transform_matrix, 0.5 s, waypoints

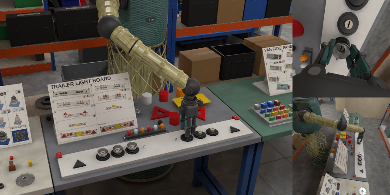R 880 -70 75, 0 0 -100, 100 -2 0, 44. Base. Camera 2150 -791 1058, -81 32 -49, 36 93 1
matrix: 0.020 1.000 0.000 0.880 1.000 -0.020 0.004 -0.070 0.004 0.000 -1.000 0.075; gripper: 0.044
base: 0.000 0.000 0.000

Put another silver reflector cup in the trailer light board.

matrix: 0.020 1.000 0.006 0.881 1.000 -0.020 0.004 -0.072 0.004 0.006 -1.000 0.073; gripper: 0.034
